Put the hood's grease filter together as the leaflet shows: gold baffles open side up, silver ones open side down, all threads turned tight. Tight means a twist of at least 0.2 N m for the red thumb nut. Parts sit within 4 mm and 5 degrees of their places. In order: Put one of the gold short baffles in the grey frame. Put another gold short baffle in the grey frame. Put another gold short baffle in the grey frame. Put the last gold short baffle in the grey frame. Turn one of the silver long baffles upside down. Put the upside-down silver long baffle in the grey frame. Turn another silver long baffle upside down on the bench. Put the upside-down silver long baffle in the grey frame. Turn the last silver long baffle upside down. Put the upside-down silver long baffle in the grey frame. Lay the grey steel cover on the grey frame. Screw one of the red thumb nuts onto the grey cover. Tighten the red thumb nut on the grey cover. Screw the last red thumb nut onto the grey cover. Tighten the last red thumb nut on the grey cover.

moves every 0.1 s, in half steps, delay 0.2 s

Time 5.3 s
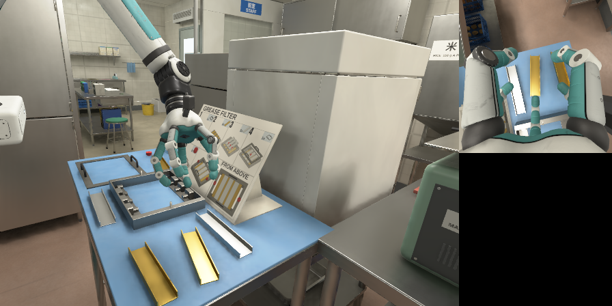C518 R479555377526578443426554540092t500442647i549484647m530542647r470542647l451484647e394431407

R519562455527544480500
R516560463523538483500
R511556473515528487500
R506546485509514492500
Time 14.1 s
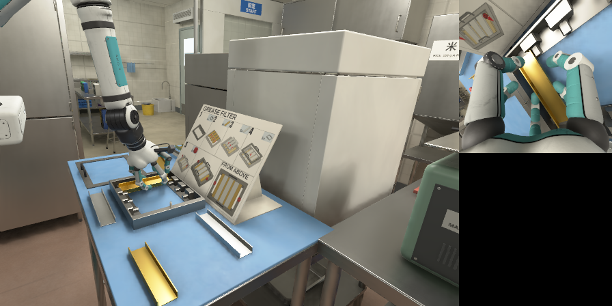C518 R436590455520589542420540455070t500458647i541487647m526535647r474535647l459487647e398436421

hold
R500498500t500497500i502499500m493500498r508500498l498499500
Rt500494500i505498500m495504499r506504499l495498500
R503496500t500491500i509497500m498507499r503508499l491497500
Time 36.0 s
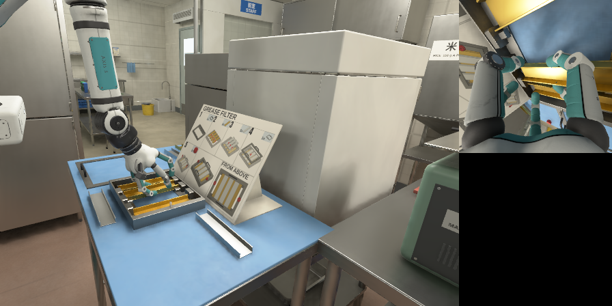C518 R443590444539585536423508564070t500457647i541486647m525535647r475534647l459487647e399436417

Ri497508499
hold
R499498498m501492499
Rt500497500i500507499m503494499r498503500l497499500
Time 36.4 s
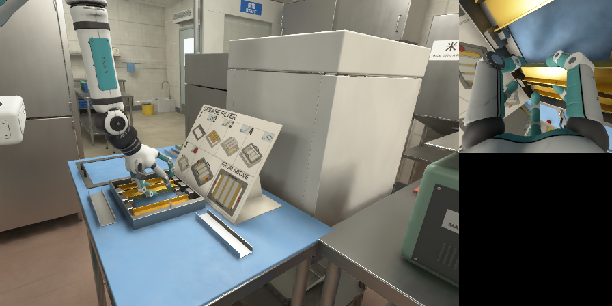C518 R443590444538585536423508564069t500457647i541486647m525535646r475534647l459487647e400436417

R500498500t500493500i504506499m506498499r496506500l494498500
R500496500t500490500i508504499m509502499r494508500l491497500
R501496502i508503499m509503500
R503496500i507502499m507503500
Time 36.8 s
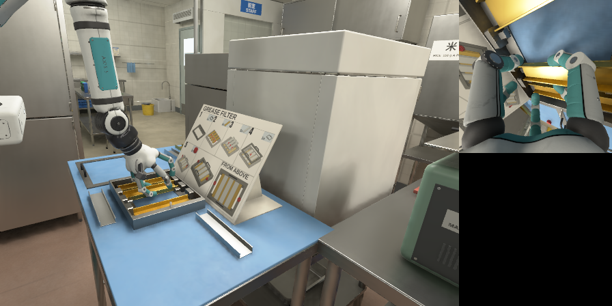C518 R443589444538585536423508564077t500452647i544487647m527536646r473538647l456485647e400436417

R503494500i505501499m505503500
R501492502i504501500m504504500
R501492502m503503500
R500494500i501500500
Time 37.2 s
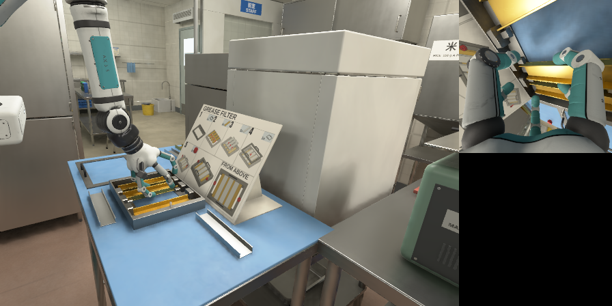C518 R444588445539585536423508564090t500447647i553488646m535540646r469543647l450484647e399435417

Ri498497501m499502501
Ri497496501m496502501
R499498498m496501501
Ri498498500m496501500
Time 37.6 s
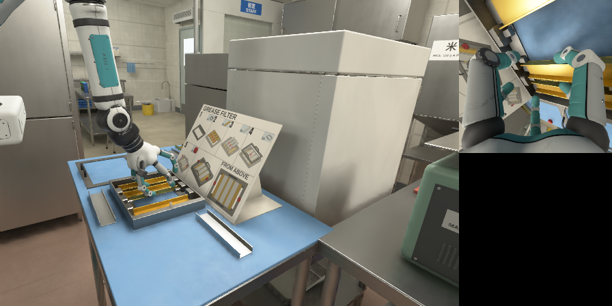C518 R444588445539585536423508564091t500447647i553486646m536542646r469543647l450484647e398435417

Rm497502500
R499496498m497502500
R499482498
R497466500500498500500
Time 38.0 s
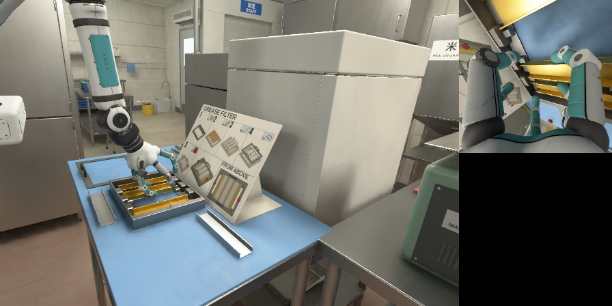C518 R444588445539585536423508563089t500447647i551484647m532542647r469543647l450484647e398435417

R492456512502490499500
R483452530503480495500m501500500
R466448562505458488500
R453444590506436482500
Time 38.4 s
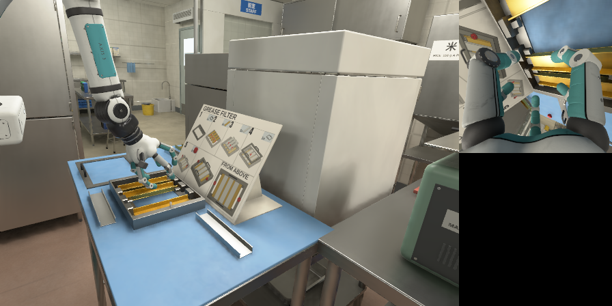C518 R443581447538584538420509560090t500447647i551484647m530543647r469543647l450484647e393431416

R446446603508424478500
R450450608510422478500
R458456611510422478500
R466462615510420478500
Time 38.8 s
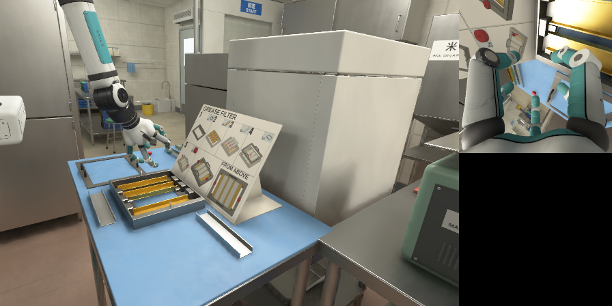C518 R433569467527578557404519518090t500447647i551484647m531543647r469543647l450484647e384425418

R476472620510418478500
R485482625509418477500
R495490630509418474500
R500494631509418474500
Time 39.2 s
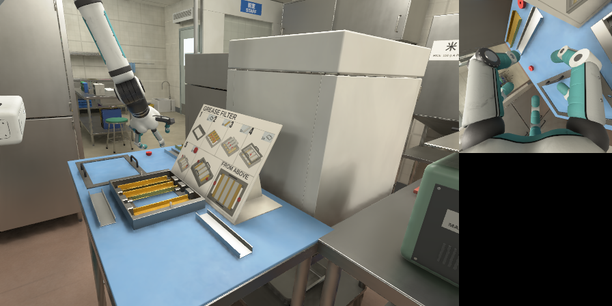C518 R426562492501572570414536465090t500447647i551484647m531543647r469543647l450484647e383426425

R508502630508420472500
R516510628507422468500
R524520621506426466500
R530526613503432466500
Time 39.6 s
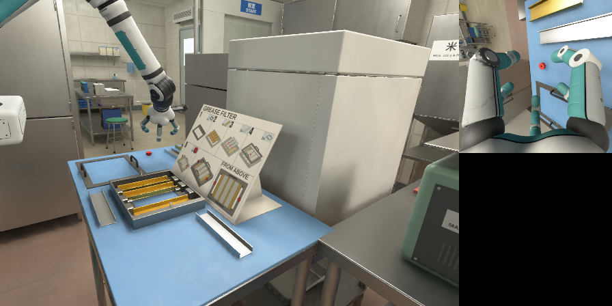C518 R425562521474571565457552426090t500447647i551484647m531543647r469543647l450484647e390436439

R536530601500440466500
R536532592500448466500
R537534584500452466500
R533536577501458467500
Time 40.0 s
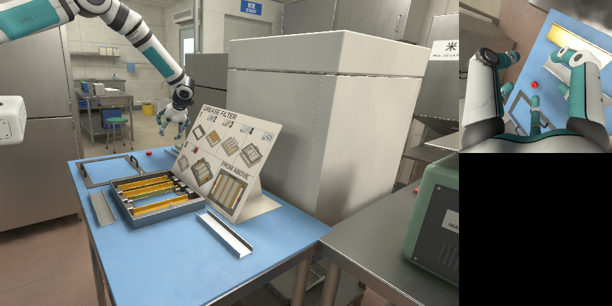C518 R432568544463579550510556418090t500447647i551484647m531543647r469543647l450484647e395455455

R531536571501464467500
R525538555501472473500
R515542530501484483500
R505534509
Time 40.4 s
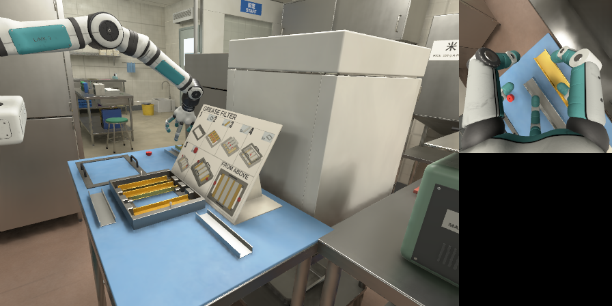C518 R439578561470588538549548428090t500447647i551484647m531543647r469543647l450484647e397481468

R503514500
R500500497
hold
hold
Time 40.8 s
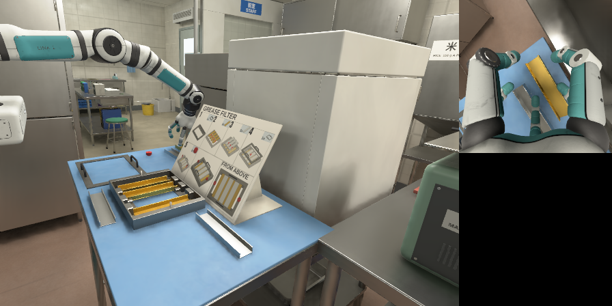C518 R440583563471588538552547429090t500447647i551484647m531543647r469543647l450484647e397486469

hold
hold
R500498494
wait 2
R500496497
hold
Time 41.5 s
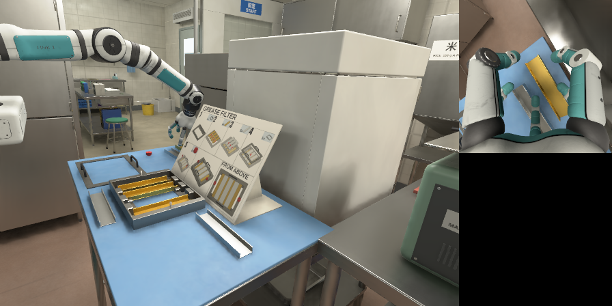C518 R441583563472588538552547429090t500447647i551484647m531543647r469543647l450484647e397486469

R499500496
R499516496
R499530496500498497500
R499536496
R500528497
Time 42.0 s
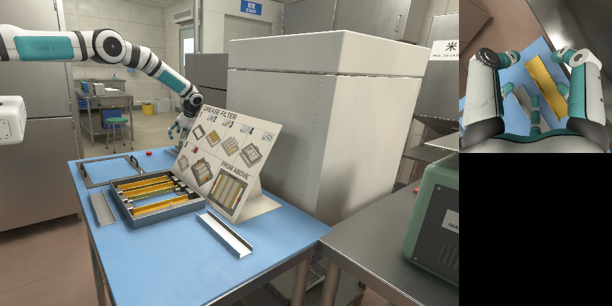C518 R441586563472588538552547429090t500447647i551484647m531543647r469543647l450484647e397487469

R500518497
hold
hold
R499498496t500502500i498500500m499498500r501499500l502501500
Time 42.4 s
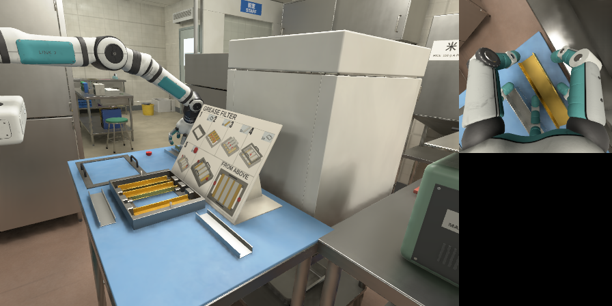C518 R441591563472588538553547429090t500447647i551484647m530543647r469542647l450484647e398491469

R500498494t500506500i495502500m497496500r503496500l505502500
R502498493m497496500
R502498493t500505500i495502500m497496500r503496500l505502500
R502498493t500506500i495501500m497496500r503496500l505502500
R502498493i495501500m497496500r503496500
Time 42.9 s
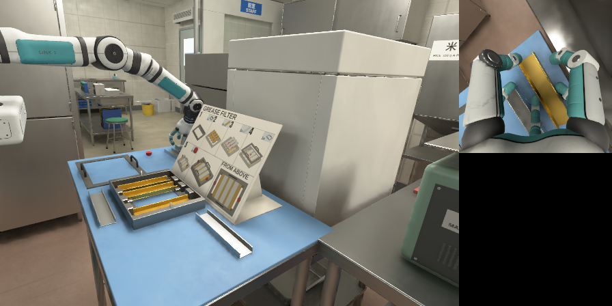C518 R441591562472588538553547429080t500452647i546485647m528539647r471539647l455485647e398491469

R500498494t500503499i497501499m498497499r502497499l503501499
Rt500502499i496502499m497496499r503496499l505501499
Rt500501500i499501500m498498500r502498500l501500500
Rt500500501r503499500
Rt500499500
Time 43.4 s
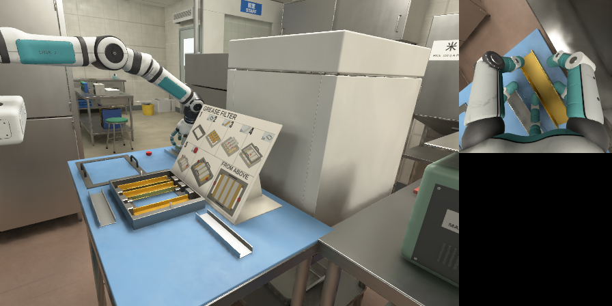C518 R442592561472588538553547429072t500457646i541487646m527535646r473535646l459487646e398491469

hold
R499494496m497499499r503499500
R499480496r504499500
R500464497
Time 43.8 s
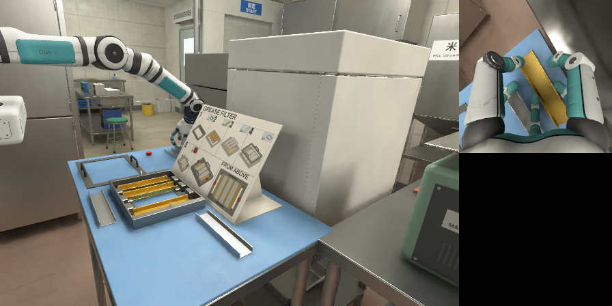C518 R442592561472588538553547429072t500457646i541487646m527535647r473535647l460487647e398491469

R500452497m497499499
R495448491500502503500m496499499
R487446466502508509500
R479446442503514513500r504498499
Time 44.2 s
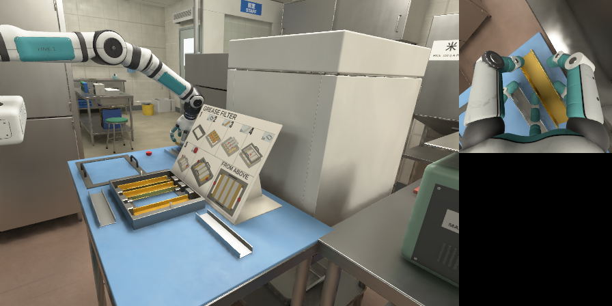C518 R442584561472588538553547429071t500457646i541487646m527535647r474535647l460487647e398484468

R474448423504518515500r505498499
R470452415506520516500m495500500
R468456409506524516500
R466454401506528513500
